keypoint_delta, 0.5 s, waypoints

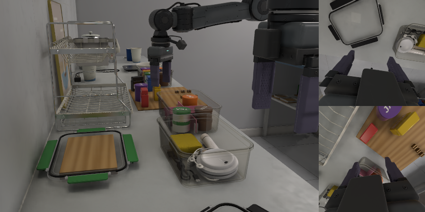R 6 214 1011, 0 100 0, 49 0 87, 72. L 175 127 394, 0 100 0, -21 0 98, 94. Base. Camera 324, 0 29 96, 100 0 0

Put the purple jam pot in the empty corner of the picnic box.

R426508613504500499496500503
